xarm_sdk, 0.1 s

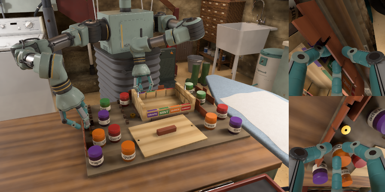R 498 -439 97, 6 25 -97, 23 94 26, 22, tips 0 -19 147, 16 9 147, -16 9 147. L 322 -74 43, 33 -8 -94, -91 22 -34, 21, tips 0 19 147, 16 -9 147, -16 -10 147. Base. Camera 1157 -578 549, -75 46 -47, 53 85 -1
right.set_servo_cartesian([498.3, -439.4, 97.5, 164.9, 0.1, 166.1])
right.set_gripper_position(130)
right.move_thumb(0.0, -18.7, 146.7)
right.move_index(16.3, 9.4, 146.9)
right.move_middle(-16.4, 9.4, 146.9)
left.set_servo_cartesian([322.0, -73.5, 43.4, -159.9, -0.3, -103.6])
left.set_gripper_position(129)
left.move_thumb(0.0, 18.7, 146.7)
left.move_index(16.2, -9.1, 146.6)
left.move_middle(-16.4, -9.5, 146.6)
base.move(0.0, 0.0, 0.0)

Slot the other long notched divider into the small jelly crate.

right.set_servo_cartesian([498.0, -439.3, 97.1, 164.8, 0.0, 166.1])
right.set_gripper_position(132)
right.move_thumb(0.0, -18.8, 146.7)
right.move_index(16.6, 9.7, 147.0)
right.move_middle(-16.6, 9.7, 147.0)
left.set_servo_cartesian([321.9, -73.5, 41.6, -159.8, -0.3, -103.6])
left.set_gripper_position(131)
left.move_thumb(0.0, 18.9, 147.3)
left.move_index(16.5, -9.2, 146.8)
left.move_middle(-16.1, -9.2, 146.8)
base.move(0.0, 0.1, 0.0)
